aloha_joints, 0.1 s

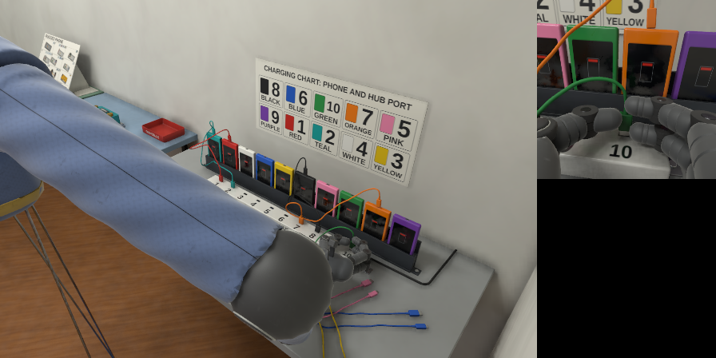R joints 47 65 -110 90 55 -10 164, 785 -513 913, 97 19 -14, 19 -98 -1, 5, tips 0 -17 159, 15 7 162, -15 14 161. Torso joints 912. Base. Camera 39 -950 1661, 58 61 -54, 73 -69 1
[0.827, 1.131, -1.923, 1.571, 0.957, -0.171, 2.869, 0.03, 0.000, -0.017, 0.159, 0.015, 0.007, 0.162, -0.015, 0.014, 0.161, 0.912, 0.000, 0.000, 0.000]

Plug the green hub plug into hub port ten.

[0.823, 1.127, -1.921, 1.565, 0.959, -0.170, 2.871, 0.00, 0.000, -0.007, 0.154, 0.015, -0.002, 0.156, -0.015, 0.005, 0.157, 0.912, 0.000, 0.000, 0.000]
